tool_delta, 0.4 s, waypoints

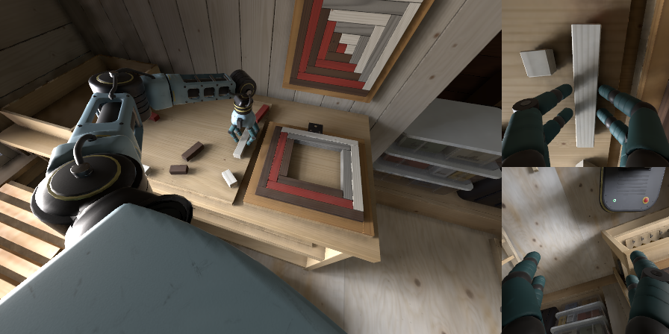R 435 343 -85, 0 100 0, -79 0 61, 112, tips 19 -66 131, 19 66 131, -19 66 131, -19 -66 131. L -27 515 502, 0 100 -1, 95 0 -31, 33, tips 18 25 131, 19 -25 131, -19 -25 131, -19 25 131. Base. Head 38 55. Camera 552, 0 82 57, 100 0 0

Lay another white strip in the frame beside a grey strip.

R500500500t500500500i500500500m500500500r500500500 L500500503500500500477t500487497i500519495m500519495r500481495 B500500500 E499500
